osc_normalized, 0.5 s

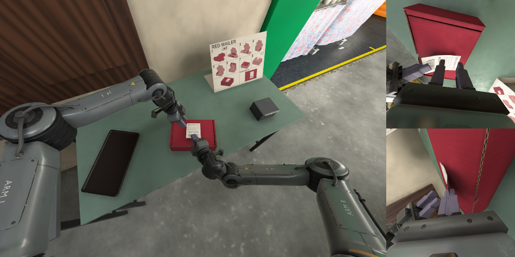R 503 -4 114, 83 34 -44, -47 0 -88, 0. L 573 49 146, 0 -34 -94, 100 0 0, 28. Base. Head 0 62. Camera 224 0 732, 47 0 -88, 0 -100 0

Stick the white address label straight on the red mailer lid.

[-0.007, -0.001, -0.061, 0.000, 0.000, 0.000, 1.00, 0.005, -0.323, -0.247, 0.000, 0.000, 0.000, 0.39, 0.000, 0.000, 0.000, 0.000, 0.000]
